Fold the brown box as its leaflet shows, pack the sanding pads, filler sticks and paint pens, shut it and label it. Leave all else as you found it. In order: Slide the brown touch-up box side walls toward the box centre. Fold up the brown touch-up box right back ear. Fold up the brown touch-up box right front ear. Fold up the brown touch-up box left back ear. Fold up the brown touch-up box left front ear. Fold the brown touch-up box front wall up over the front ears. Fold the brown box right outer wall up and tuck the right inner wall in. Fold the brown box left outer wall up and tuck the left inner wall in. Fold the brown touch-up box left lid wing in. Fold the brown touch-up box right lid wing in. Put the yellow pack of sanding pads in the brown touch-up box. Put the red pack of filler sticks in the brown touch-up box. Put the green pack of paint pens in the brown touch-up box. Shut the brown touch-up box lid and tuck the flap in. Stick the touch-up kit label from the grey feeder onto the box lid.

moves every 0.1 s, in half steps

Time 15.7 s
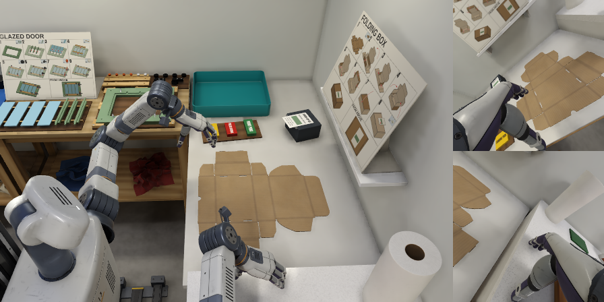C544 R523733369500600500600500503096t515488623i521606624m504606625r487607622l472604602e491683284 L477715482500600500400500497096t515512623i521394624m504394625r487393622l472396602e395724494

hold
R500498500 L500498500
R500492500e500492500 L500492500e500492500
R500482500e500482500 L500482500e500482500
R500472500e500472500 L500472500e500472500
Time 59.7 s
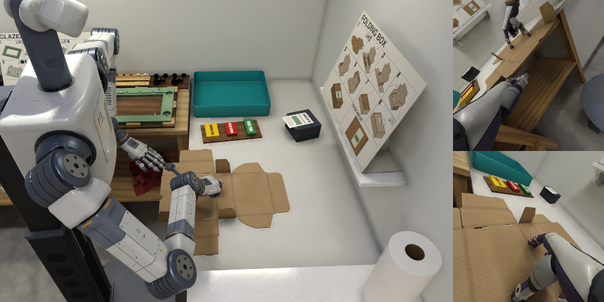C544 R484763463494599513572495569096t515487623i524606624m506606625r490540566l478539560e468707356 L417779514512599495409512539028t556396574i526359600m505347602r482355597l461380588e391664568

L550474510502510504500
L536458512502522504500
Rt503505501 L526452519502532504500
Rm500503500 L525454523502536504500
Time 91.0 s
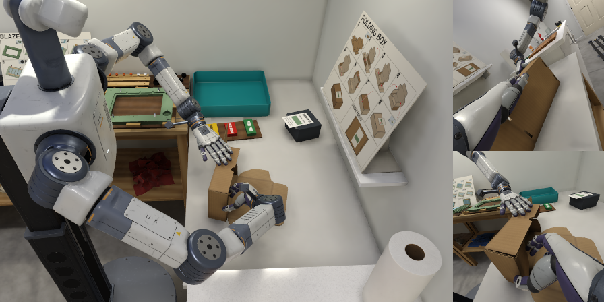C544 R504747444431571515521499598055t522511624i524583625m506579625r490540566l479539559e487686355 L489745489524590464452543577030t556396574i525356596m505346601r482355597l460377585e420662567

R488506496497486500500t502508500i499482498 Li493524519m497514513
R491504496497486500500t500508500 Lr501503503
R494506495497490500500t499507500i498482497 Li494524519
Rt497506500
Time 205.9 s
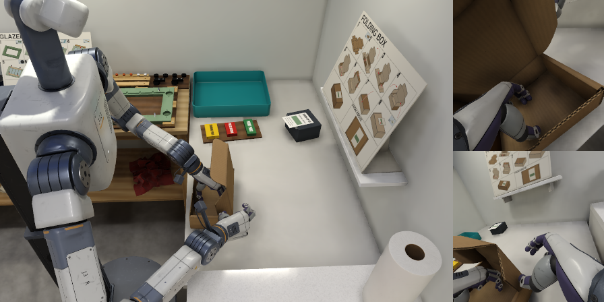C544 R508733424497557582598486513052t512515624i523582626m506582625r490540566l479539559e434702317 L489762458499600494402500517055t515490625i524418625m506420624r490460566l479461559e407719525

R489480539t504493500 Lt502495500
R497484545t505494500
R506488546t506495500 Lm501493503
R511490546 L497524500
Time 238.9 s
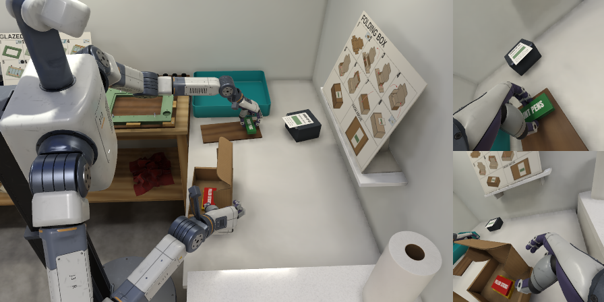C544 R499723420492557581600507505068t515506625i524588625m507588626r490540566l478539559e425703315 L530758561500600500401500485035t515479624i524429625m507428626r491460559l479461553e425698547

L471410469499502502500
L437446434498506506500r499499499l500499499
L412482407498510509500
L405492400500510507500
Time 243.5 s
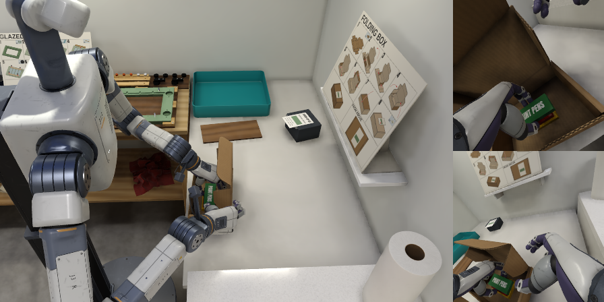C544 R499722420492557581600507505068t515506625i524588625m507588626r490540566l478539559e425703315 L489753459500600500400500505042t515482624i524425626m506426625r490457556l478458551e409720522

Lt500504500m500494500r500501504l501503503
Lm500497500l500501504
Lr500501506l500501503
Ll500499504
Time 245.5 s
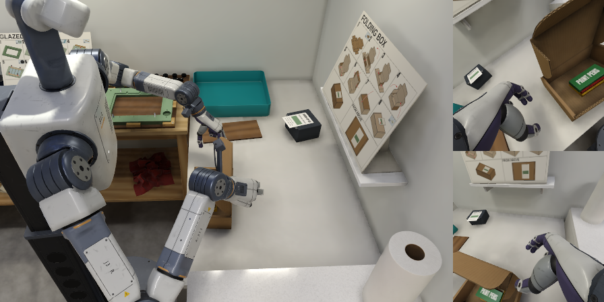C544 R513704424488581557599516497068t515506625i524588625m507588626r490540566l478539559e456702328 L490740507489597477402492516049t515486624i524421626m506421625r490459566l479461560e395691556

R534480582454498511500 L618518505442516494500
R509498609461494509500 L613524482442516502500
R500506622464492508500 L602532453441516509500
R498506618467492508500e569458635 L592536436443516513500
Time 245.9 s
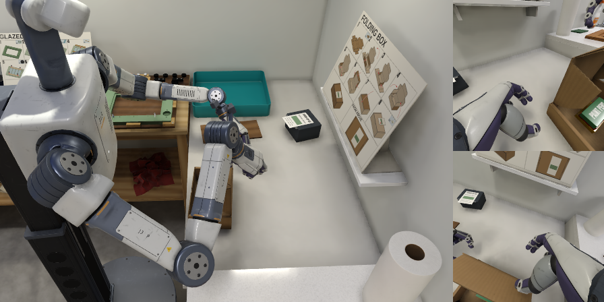C544 R515704442481592534598522496068t515506625i524588625m507588626r490540566l478539559e480697357 L510744503483582445404498527049t515486624i524421626m506421625r490459566l479461560e415701547

R499506606472494507500e561440612 L580536435450516513500
R500508594475494507500e554428592 L573532442458514514500
R500504564482496504500e536442566 L549530430467510511500
R499500529e515472531 L520532405478506506500
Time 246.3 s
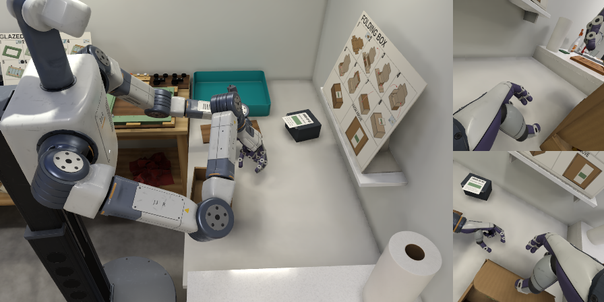C544 R515705462475596515597526496068t515506625i524588625m507588626r490540566l478539559e491684378 L525751485468556424408500538049t515486624i524421626m506421625r490459566l479461560e439707529

R498500503 L493534388490502503500
L480532379
R500500497500500500500 L483522408
L490514456
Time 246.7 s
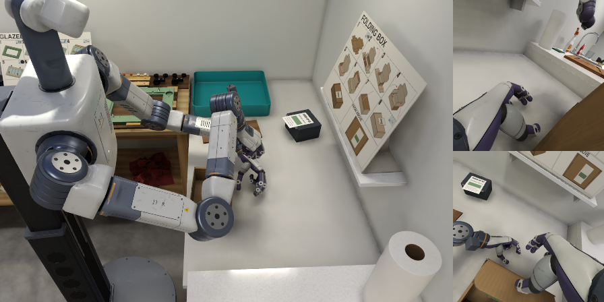C544 R515705461475596515597526496068t515506625i524588625m507588626r490540566l478539559e491683378 L522756464468554423408500539049t515486624i524421626m506421625r490459566l479461560e438713518

hold
R500500503
hold
hold
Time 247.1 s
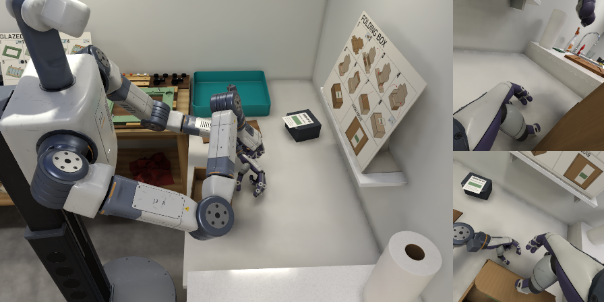C544 R515705462475596515597526496068t515506625i524588625m507588626r490540566l478539559e491683379 L522757464468554422408500538049t515486624i524421626m506421625r490459566l479461560e437713518

hold
R501500498
hold
hold
hold
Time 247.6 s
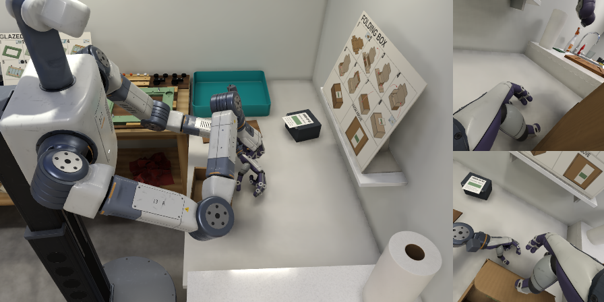C544 R515705462475596515597526496068t515506625i524588625m507588626r490540566l478539559e491683378 L522757464468554422408500538049t515486624i524421626m506421625r490459566l479461560e437713518

R493502500 L494500495
R484506501e503496492 L486500492
R480508500e504490491 L480500493
R480508500e506488489 L482500494
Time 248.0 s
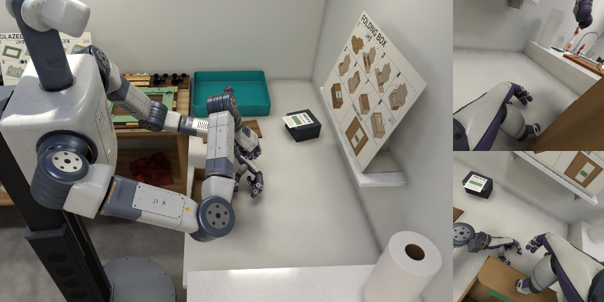C544 R513706462475596515597526496068t515506625i524588625m507588626r490540566l478539559e491682377 L520757463468555423408500538049t515486624i524421626m506421625r490459566l479461560e435714519

R469516502e507486488 L488500496
R456528502e511482486
R450532503e511478486 L500500500
R452534502e511478488
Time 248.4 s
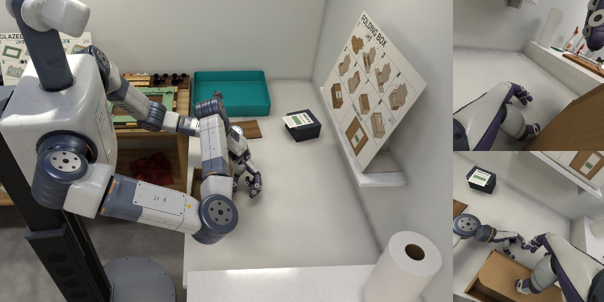C544 R504711462475596515597526496068t515505625i524588625m507588626r490540566l478539559e493679375 L519757463468554423408500538049t515486624i524421626m506421625r490459566l479461560e433715519

R454538501e502494494
R457544501e494516498
R462546501e487528500
R464550501501500498500e486528502
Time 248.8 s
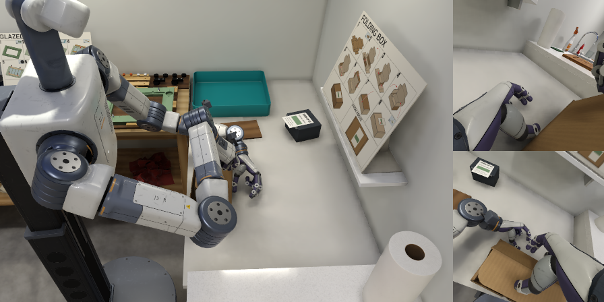C544 R495720462475596515596526496069t516504624i524588625m507588626r490540566l478539559e493680374 L519757463468554422408500538049t515486624i524421626m506421625r490459566l479461560e433715519

R470550503500500493500t499502500
R474552501499500484500t499504500
R480550500498500476500t499506500
R483548500497500470500t499508500
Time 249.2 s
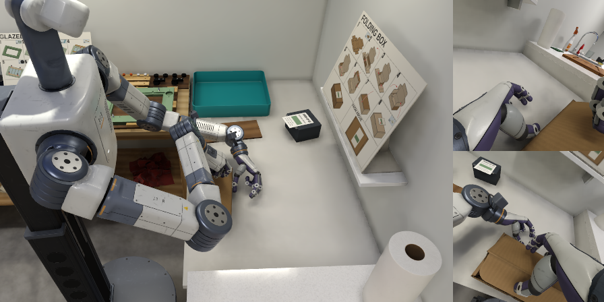C544 R489730463486598514599514496073t515500624i524588625m507588626r490540566l478539559e490685375 L519757463468554423408500538048t515485624i524421626m506421625r490459566l479461560e433715519

R484544501498502466500t499509500
R487538500499502464500t499510501 Lt500501500
R494524501499500474500t499510501 Lt500502500
Rt500511501 Lt500503500
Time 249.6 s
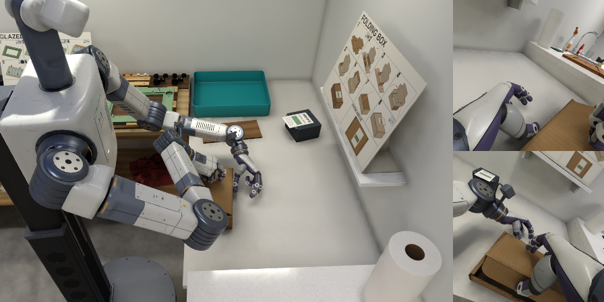C544 R486736463505599514600496496072t514501624i524588625m507588626r490540566l478539559e487689379 L519756463468554423408500538046t515483624i524421626m506421625r490459566l479461560e434714519

Rt500512501
Rt501513500 Lt501504500
Rt501513500 Lt501505500
Rt501513500
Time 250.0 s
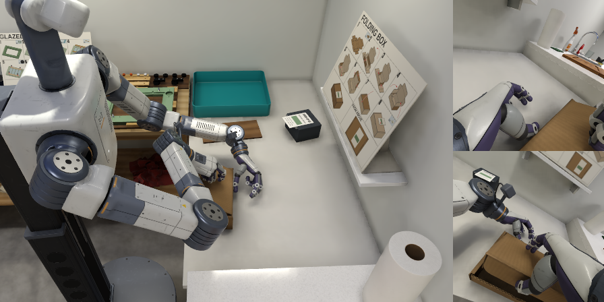C544 R487737463505599514600496496068t514505624i524588625m507588626r490540566l478539559e487689379 L519756463468554423408500538046t515483624i524421626m506421625r490459566l479461560e434714519

Lt501506500
Rt502511500 Lt501507500
hold
Rt502511500 Lt501507500
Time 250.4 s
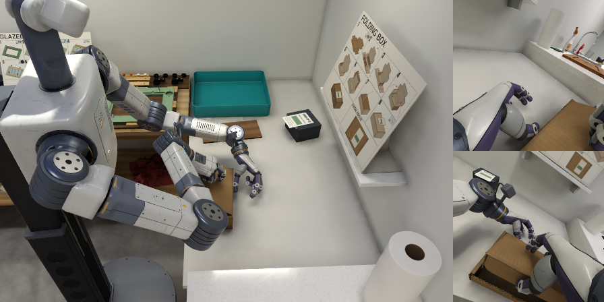C544 R487737463505599514600496496067t514506624i524588625m507588626r490540566l478539559e487689379 L519756463468554423408500538047t514483624i524421626m506421625r490459566l479461560e434714519

Lt501507500
Lt502508500
Rt502510501
R506506499
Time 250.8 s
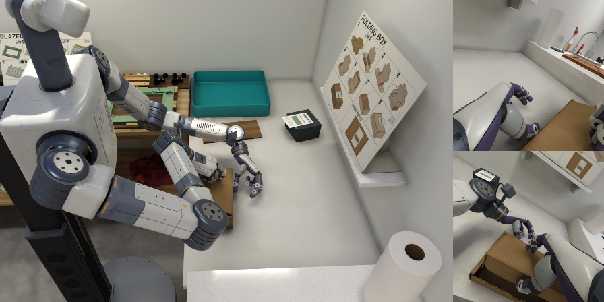C544 R487737463505599514600496496067t515507624i524588625m507588626r490540566l478539559e487689379 L519756463468554423408500538048t515484624i524421626m506421625r490459566l479461560e434714519

R501516498500500493500 Lt502508500
R497524498500498490500e495506504
R496524499500500487500e495506506 Lt502509500
R496520499500500487500e494508511
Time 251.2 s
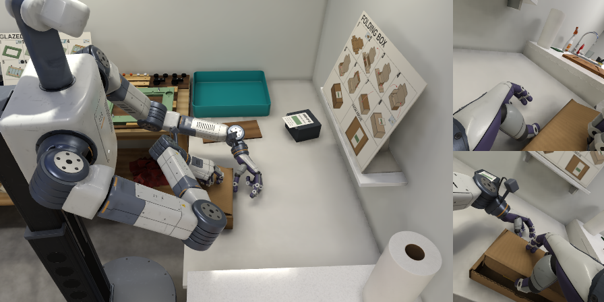C544 R485741462510598514599490497066t516507625i524588625m507588626r490540566l478539559e486690379 L519756463468554423408500539049t515485624i524421626m506421625r490459566l479461560e434714519

R494520501500500487500t500509500e492510511
R497516500498502489500t500508500
R502510501500502493500
Rt500507500
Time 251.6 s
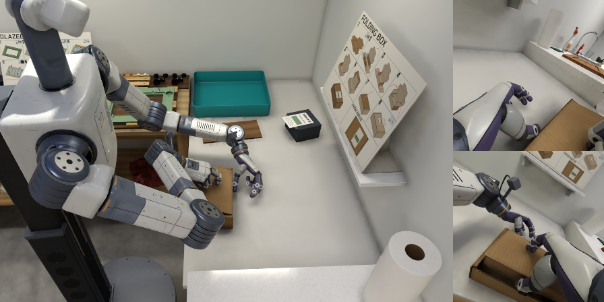C544 R484743463517598514599484497066t515507625i524588625m507589625r490540566l478539559e485692381 L519756463468554423408500539050t515486624i524421626m506421625r490459566l479461560e434714519

Rm499498500
Rt501506500
Rt500495501i500510500m499509500 Lt501498500i500502499m500502499
R504502501499500502500t500493501m499511500 Lt501486498i499507499m500507498r500500498l500500499
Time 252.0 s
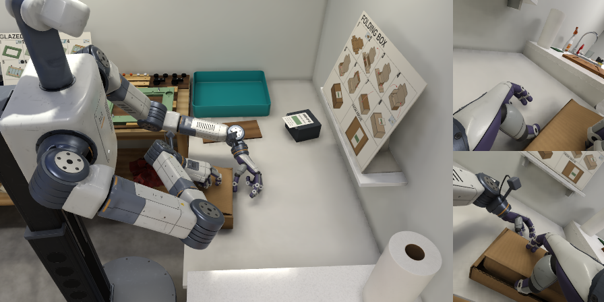C544 R484743463517598514599484497071t515504625i524590626m506590625r490540566l478539559e485692381 L519756463468554423408500539049t515486624i524422625m506421625r490459566l479461560e434714519

R502500501499500504500t501493500i500508500m500510500 Lt502473495i499513498m500512497r500500497l500500497
R500498503t501497500m500503500 Lt503468491i499516497m500515496l501500497
R498500503501498506500t500497499 Lt499509502i501496501m500497502r500500502l500500501
R498504503500498513500m500499500 Li501491502r500500502l500500502
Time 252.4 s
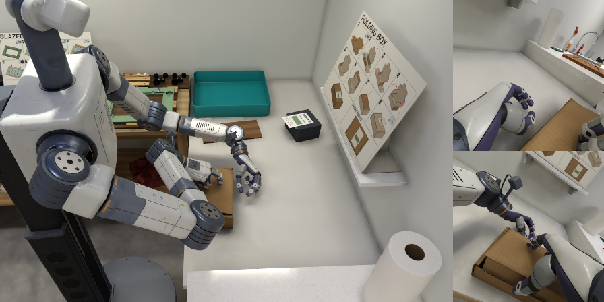C544 R483743463512598514599488498088t516497625i524599626m506599625r490540566l478539559e485692381 L519757463468554423408500538022t516467622i524430625m506430624r490460565l479461558e433714519

R500508500501500518500
R500510500500500520500 Ll500500501
R498516499499500522500m501498501 L512492521
R500516500501500523500 L536476562500496500500
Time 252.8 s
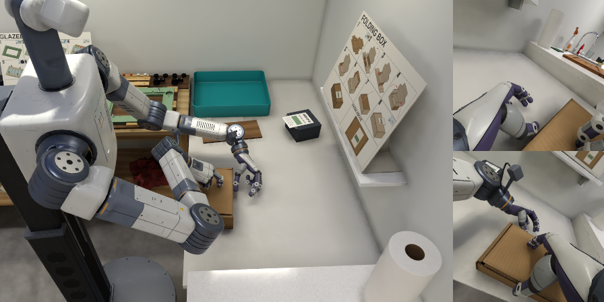C544 R483745463499599514600501498089t515496624i524598626m507601625r490540566l478539559e485693378 L520755465468554422408500538041t515481625i524425625m506425625r490460566l479461559e434714519

R500514500500500520500m500496501e504498488 L548460603
R500508500e505496494 L534452622
R500496500m500495501 L517450625503496500500
R497474500 L510456612509492494500
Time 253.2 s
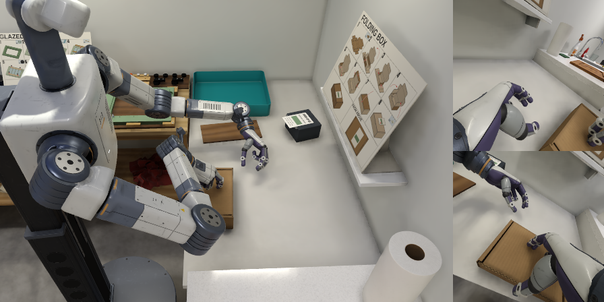C544 R483745463493599514600508498087t515496624i524598626m507598626r490540566l478539559e485692377 L527746490471556422406500535041t515482625i524425625m506425625r490460566l479461560e439707528

R504462491500488503500 L510466594521484488500
R514470471501466498500m500501500 L513478574534472481500
R520488455501448496500e524452413 L514488555542464476500
R522494449501440496500e521444404 L516490546546462474500
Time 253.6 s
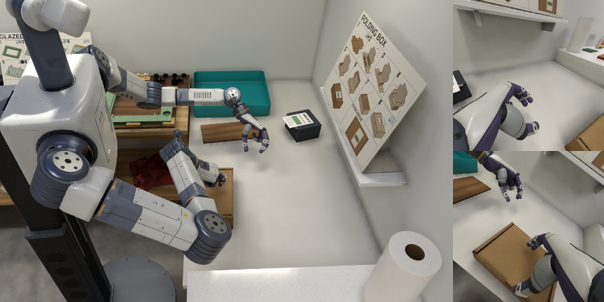C544 R485739457491599512597506524087t515496624i524598626m507597626r490540566l478539559e489686367 L531742506495576436402507516041t515482625i524425625m506425625r490460566l479461560e430704538

R522496449502440497500e512442402 L516490546546460474500
R521496451502440497500e506440405 L516492546545462473500
R523496452501440496500m500501500 L516494546546462472500
R523494452501440496500 L518494546547462473500
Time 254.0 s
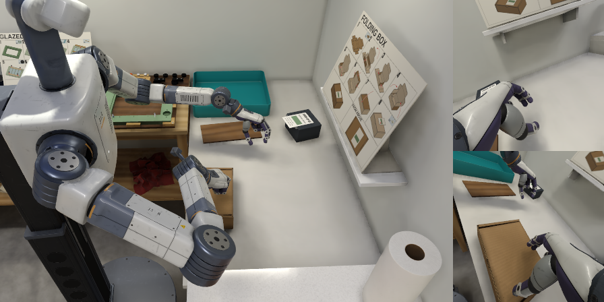C544 R490739446490599508577503563088t515496624i524598626m507598626r490540566l478539559e491673348 L535741517526591467404525493041t515482625i524425625m506425625r490460566l479461560e419704543

R524496451502440497500 L520494544547462473500e474554444
R521496451502440497500 L521496545546462474500
R521496451502440497500e505410466 L520500547546460474500
R520496453502440497500e514390491 L522502548547458473500
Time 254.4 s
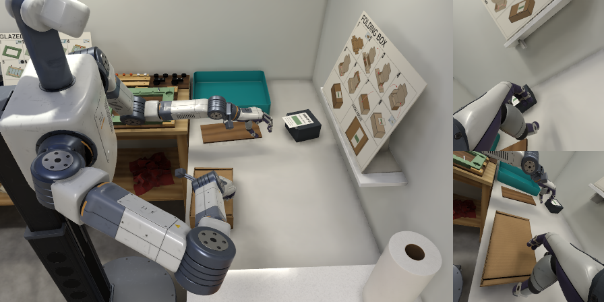C544 R493738437489599505548501588088t515496624i524598626m507598626r490540566l478539559e490658337 L540739526546589502413545482041t515482625i524425625m506425625r490460566l479461560e415715529

R521496458501446496500e518392513 L518506543542464476500
R517496470500462497500 L513508530531474485500
R509496482500474500500 L507506520522482491500
R510498487500480497500e510450530 L507506518516484492500
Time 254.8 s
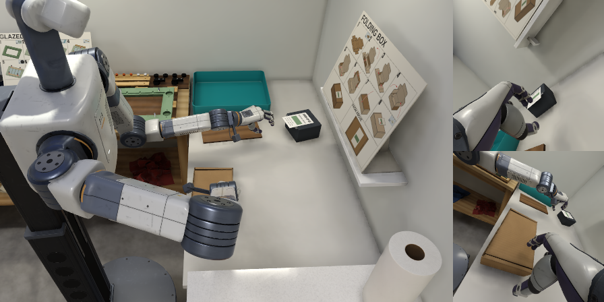C544 R497737430490600502518499598088t515496624i524598626m507598626r490540566l478539559e494638341 L543739535554577533425562478041t515482625i524425625m506425625r490460566l479461560e416724508

R511498486500482497500e491514478 L508504516516484492500
R506500482500480500500e482546454 L509500514516486492500e525508419
R503500482500482500500 L509500512516486492500e528500419
R502498491 L506500512516488492500e526494427
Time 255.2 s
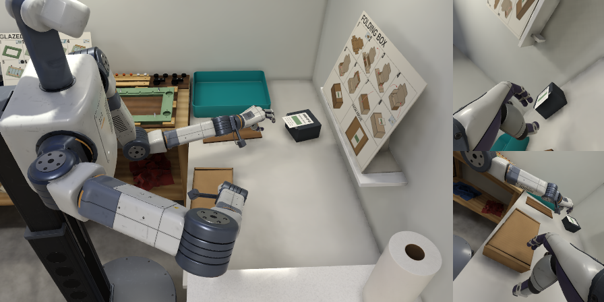C544 R499737426492600501506499600088t515496624i524598626m507598626r490540566l478539559e492641337 L545739538554570547431569477041t515482625i524425625m506425625r490460566l479461560e421725493

L505504516513488492500e528494436
L505502516512490494500e532492437
L506502512512490494500e531490448
L506502509514490495500e524490471
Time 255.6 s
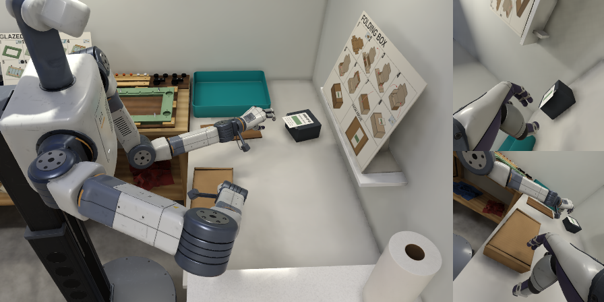C544 R499737427492600501506500600088t515496624i524598626m507598626r490540566l478539559e492642336 L546740542554563556436574478041t515482625i524425625m506425625r490460566l479461560e427724481

L507500510514490495500e511496508
L512500514513490492500
L539518521510492493500
L570538529506494495500
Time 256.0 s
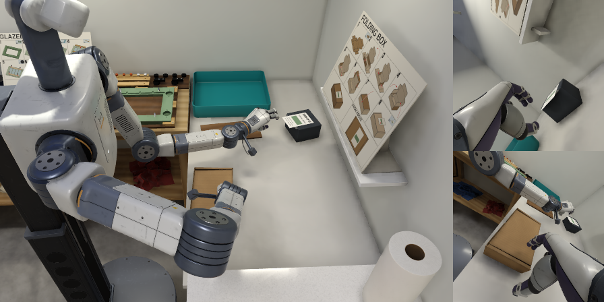C544 R498737427492600501506500600088t515496624i524598626m507598626r490540566l478539559e492642336 L552742545553556564441578481041t515482625i524425625m506425625r490460566l479461560e430723489

L566536529504496498500
L534518515
hold
hold
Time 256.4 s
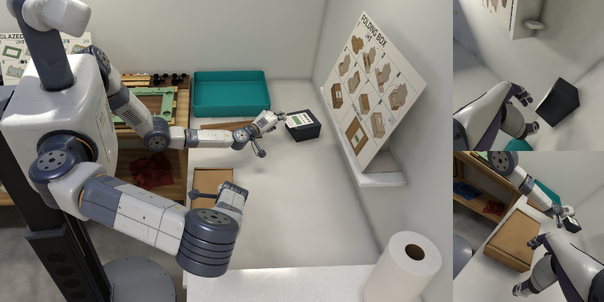C544 R499737427492600501506500600088t515496624i524598626m507598626r490540566l478539559e492642336 L559745548552554566441579481041t515482625i524425625m506425625r490460566l479461560e440718498

hold
L500502500500500500500
hold
R503502502
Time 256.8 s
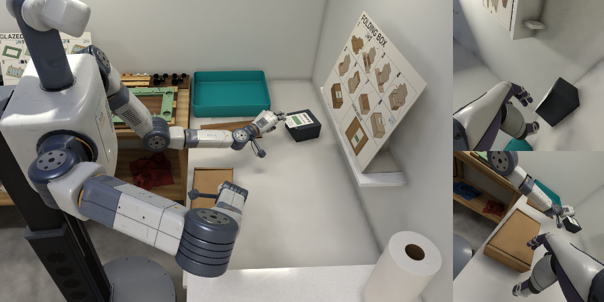C544 R499737427491600501506500600088t515496624i524598626m507598626r490540566l478539559e492642336 L559745548552554566441579481041t515482625i524425625m506425625r490460566l479461560e439718498

hold
hold
hold
Rt500501500 L503502502t500497500i500501500m500501500
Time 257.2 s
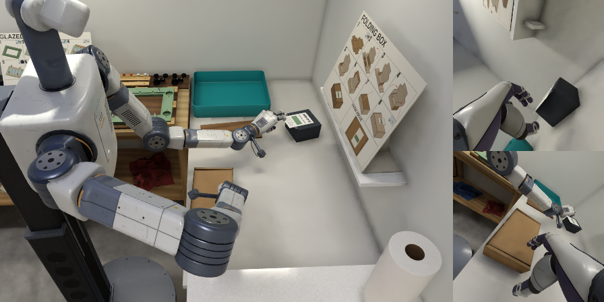C544 R499737427492600501506500600088t515496624i524598626m507598626r490540566l478539559e492642336 L558745548552554566441579481041t515482625i524425625m506425625r490460566l479461560e439718498

Rt500512500i500489500m500489500 L515502506t500493500i500505500m500505500
L528502509
Rt500511500i500490500m500489500 L536502512t500495500i500505500m500505500
Rt500511500i500490500m500488500 L536502512t500495500i500505500m500505500
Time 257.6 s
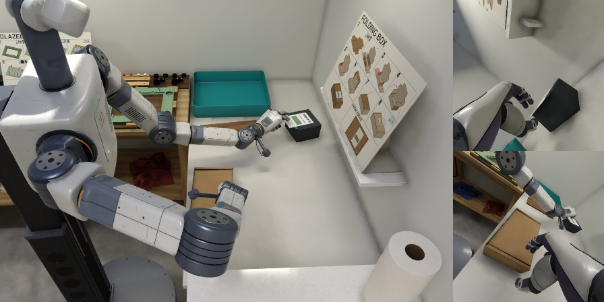C544 R499737427492600501506500600063t515509625i524586626m507586626r490540566l478539559e492642336 L564746550552554566441579481028t515474625i524431625m506431625r490460566l479461560e446714500

Rt500511500i500489500m500488500 L536502512t500496500i500505500m500505500
Rt500510500i500489500m500487500 L534502511t500495500i500505500m500505500
Rt500509500i500487500m500488500 L521500508t500495500i500505500m500505500
Rt500509500i500494500m500494500 Lt500495500i500505500m500505500
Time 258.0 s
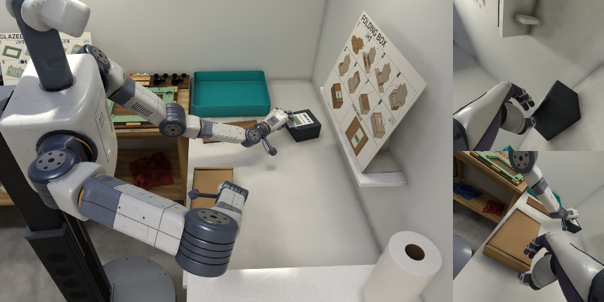C544 R499737427492600501506500600034t515521625i524571626m507570626r490540566l478539559e492642336 L570746551552554566441579481016t515468625i524437625m506437626r490460566l479461560e455707503

Rt500503500i500494500m500496500 Lt500495500i500505500m500505500
Rt500504500 Lt500495500i500505500m500505500
Rt500502499i500496499m500497499 Lt500495500i500506500m500505500
Rt500502500i500499500m500499500 Lt500495500i500506500m500506500
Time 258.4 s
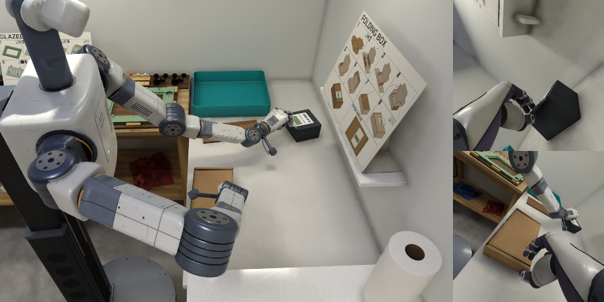C544 R499737427492600501506500600026t515526624i524566625m507567625r490540566l478539559e492642336 L570746551552554566441579481004t515463625i524444626m506444626r490460566l479461560e455707503

Lt500495500i500506500m500506500
Ri500501500m500501500 Li499503499m500503499
Lt501494498i498505498
Lt501489496i498507497m500502498r500500497l500500498
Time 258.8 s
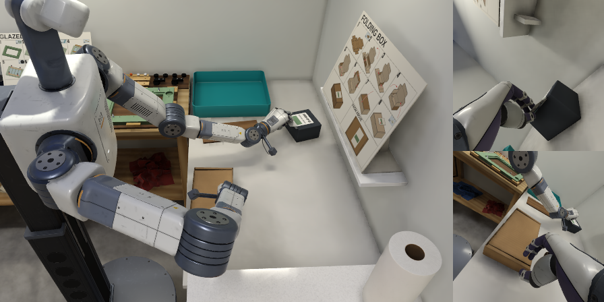C544 R499737427492600501506500600026t515526625i524567625m507567625r490540566l478539559e492642336 L570746551552554566442579481000t515461625i524444626m506447625r490460566l479461559e455707503

Lt502487494i498509496m500505497l501500497
Lt502489495r500500497
Lr500500497l501499497
hold
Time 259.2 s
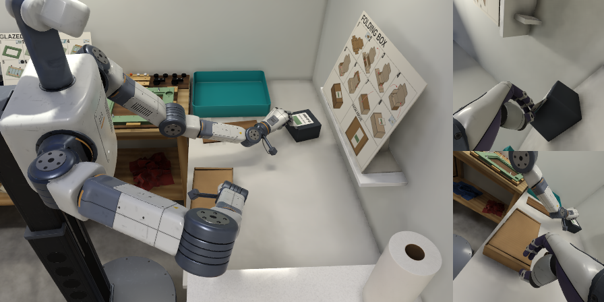C544 R499737427492600501506500600026t515526625i524567625m507568625r490540566l478539559e492642336 L570746552552554566442579481000t515459624i524445626m506447624r491460562l479461556e455707503

Lt501490497r500500497l500500498
Lr499500497l500500498
Ll500500498
Lr500499498l500499498
R500500500
R498500499
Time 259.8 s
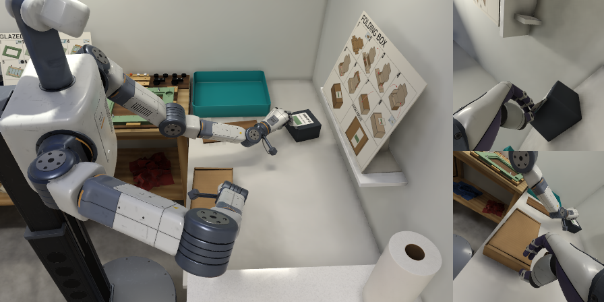C544 R499737427492600501506500600026t515526625i524567625m507568625r490540566l478539559e492642336 L570746552552554566442579481000t515459624i524445625m506447625r490459558l479460552e455707503

Lr499499499l500499499
R500500500
hold
Lr500499499
Rt500498500i500502500m500502500 L500496497
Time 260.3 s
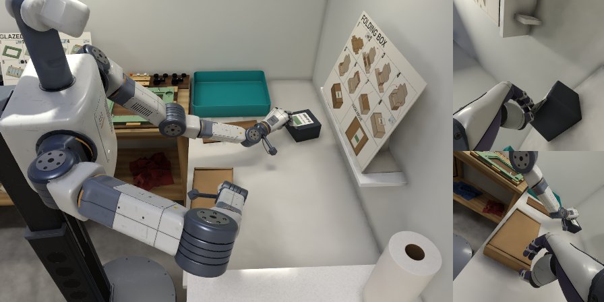C544 R499737427492600501506500600026t515526625i524567625m507568625r490540566l478539559e492642336 L570746552552554566442579481000t515459624i524445626m506447625r490458556l478459551e455707503

L500478497
L497462498
L494454495
L483440493t501493497i499505498m499504498
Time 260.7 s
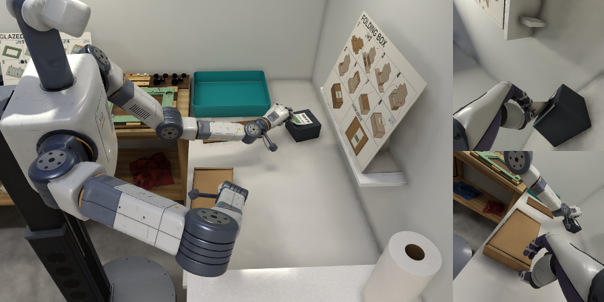C544 R499737427491600501506500600030t515524625i524569625m507569625r490540566l478539559e492642336 L569739551552555566441579481000t515458624i524447625m507447625r490458556l478459551e451710501

L470420490t500495498i499503499m499503498
L453412480e446542445
L437434454501504498500t501493498e429544462
L427462427503508500500t501492497i499504498m500504498e411544489
